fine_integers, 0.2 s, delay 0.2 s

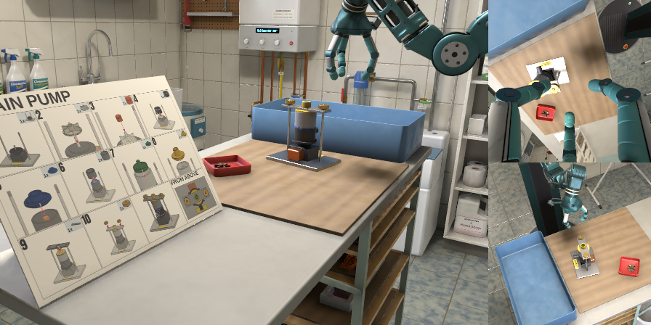R 553 141 256, 1 0 -100, -77 64 0, 69, tips 0 -43 153, 37 22 153, -37 21 153. Base. Camera -91 1160 371, 67 -68 -29, -71 -70 2
55296,14070,25606,-13239,28400,-4,6926,0,-4286,15279,3727,2152,15257,-3715,2145,15268,0,0,0

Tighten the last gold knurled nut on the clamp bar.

53019,12974,26329,-16885,26454,88,6944,0,-4296,15277,3720,2155,15251,-3744,2169,15273,-12,-1,-1
